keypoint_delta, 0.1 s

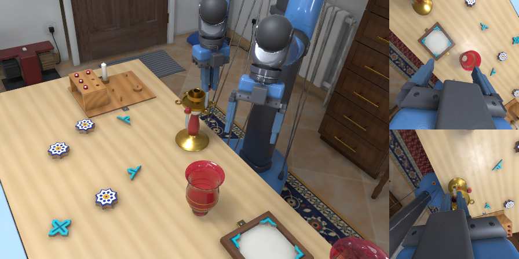R 85 579 889, 4 99 -10, -91 0 -41, 16. L 168 528 630, -10 94 -33, -96 0 28, 94. Base. Camera 843, 5 64 76, 100 -7 0

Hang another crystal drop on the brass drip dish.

R502507499494500501502500505 L500500500 B500500500
